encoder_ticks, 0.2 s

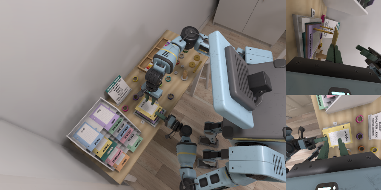R joints 125 24 -95 91 -82 74 2, 545 -41 214, 11 23 -97, 91 -42 0, 30. L joints 66 27 -87 110 128 59 6, 502 -16 88, 90 -43 1, 0 2 100, 2. Torso joints 413. Base. Camera 417 404 1224, 16 -42 -89, -98 -18 -9
3476,2321,973,3085,1117,2895,2069,30,2798,2353,1053,3301,3507,2714,2111,2,413,0,0,2048

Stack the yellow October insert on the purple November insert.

3476,2321,973,3085,1117,2895,2069,30,2796,2351,1053,3296,3502,2711,2115,3,413,0,0,2048
